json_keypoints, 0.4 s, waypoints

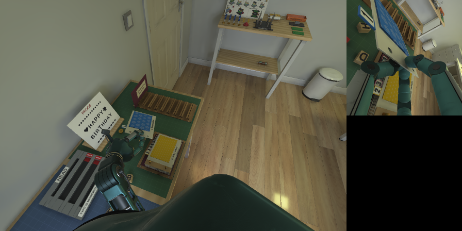R 410 -252 147, 14 -92 -37, -90 -27 35, 0, tips 0 -6 150, 8 5 152, -5 3 151. Base. Head -52 52. Camera 77 -59 737, 39 -49 -78, -78 -62 0
{"arm": {"points": [393.4, -141.2, 190.9, 418.9, -248.8, 143.3, 401.0, -254.3, 150.3], "thumb": [0.0, -5.8, 150.4], "index": [7.8, 4.5, 152.5], "middle": [-5.4, 3.1, 151.1]}, "base": [0.0, 0.0, 0.000], "head": [-0.900, 0.902]}

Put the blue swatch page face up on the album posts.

{"arm": {"points": [314.5, -125.5, 152.0, 318.0, -236.1, 95.6, 268.2, -239.4, 134.8], "thumb": [0.0, 22.3, 129.3], "index": [-30.2, -17.5, 114.5], "middle": [28.8, -16.4, 116.7]}, "base": [-0.1, 0.0, 0.000]}
